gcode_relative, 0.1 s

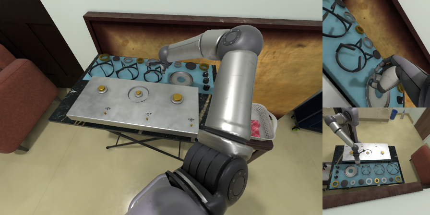R 550 -438 812, 3 -2 -100, 74 -67 4, 2, tips 14 29 91, 15 50 92, 5 37 62, -8 34 55. Base. Head -40 55. Camera 106 -49 1293, 44 -37 -82, -64 -77 0

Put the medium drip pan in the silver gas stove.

G91 G1 X-1.3 Y-22.6 Z-6.8 A-0.5 B-0.3 C0.4 S1.6
